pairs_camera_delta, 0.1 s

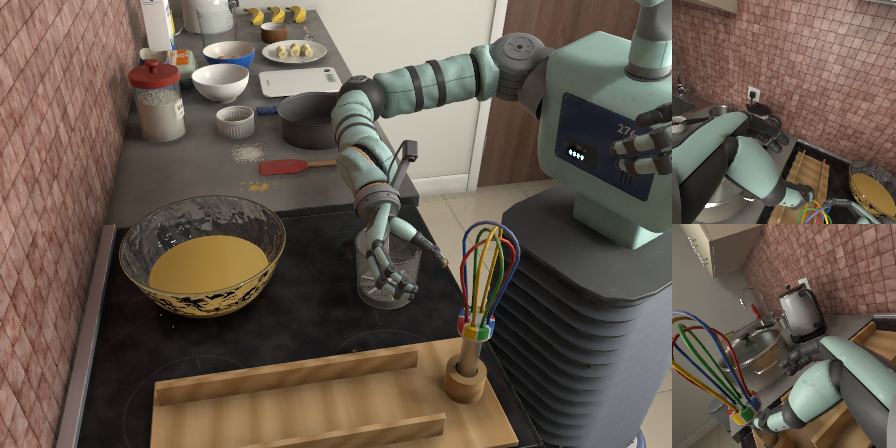R 111 63 741, 72 62 -30, -65 46 -60, 57, tips 12 5 105, 18 74 105, 3 74 105. L 253 -74 491, -66 13 74, 60 -51 62, 53, tips 13 -7 104, 18 -72 105, 3 -72 105. Base. Camera 657, 0 -81 -59

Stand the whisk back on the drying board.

R: position x=-29 y=-52 z=+5 rotation rx=+0.0 ry=-0.2 rz=-0.1 grip=+1 thumb thumb_x=+0 thumb_y=-1 thumb_z=+0 index index_x=+0 index_y=+0 index_z=+0 middle middle_x=+0 middle_y=+0 middle_z=+0 | L: position x=+0 y=+0 z=+0 grip=+1 thumb thumb_x=+0 thumb_y=+0 thumb_z=+0 index index_x=+0 index_y=+0 index_z=+0 middle middle_x=+0 middle_y=-1 middle_z=+0 | base forward=+0 left=+0 turn_left=+0.0
